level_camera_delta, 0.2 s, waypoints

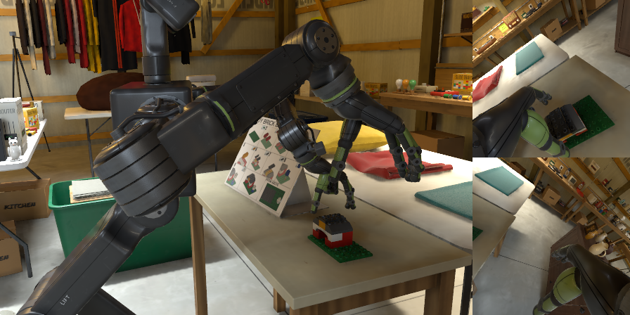R 208 187 648, 0 100 0, 100 0 10, 96, tips 15 -12 123, 21 106 124, 4 106 125, -13 107 122, -28 104 102. L 246 395 1062, 2 99 -11, -94 -2 -33, 96, tips 16 11 123, 23 -103 125, 6 -97 126, -10 -40 66, -22 -39 59. Base. Camera 496, -1 23 97, 100 3 0

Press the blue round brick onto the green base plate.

R500500500500500500500 L500500500t499501500i501497499m501491499r500500499l500500499 B500500500
